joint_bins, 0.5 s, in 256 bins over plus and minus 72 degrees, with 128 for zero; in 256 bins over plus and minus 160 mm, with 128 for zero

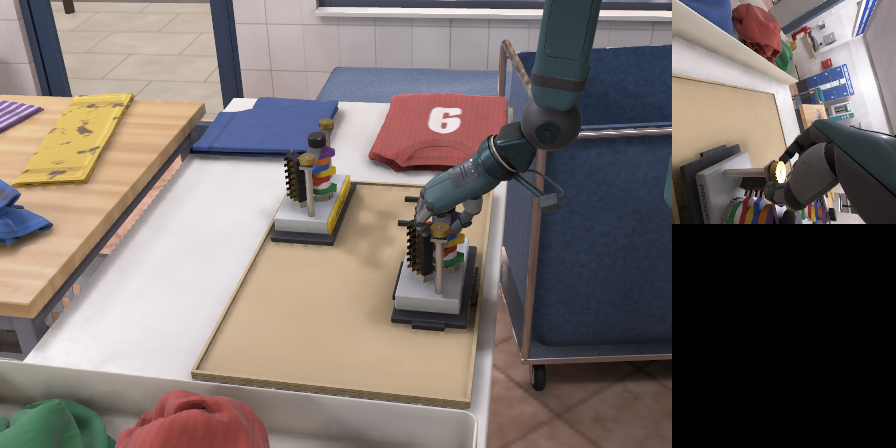R joints 48 30 145 -41 -38, 332 -311 165, -11 -43 -90, 95 -31 4, 18, tips 16 24 124, 15 69 125, 7 43 74. Torso joints 764. Base. Camera 932 547 805, -38 -77 -52, -88 48 -5

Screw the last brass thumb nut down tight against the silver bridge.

127 129 129 125 122 52 128 125 129 128 130 129 128 128 130 128 128 128 128
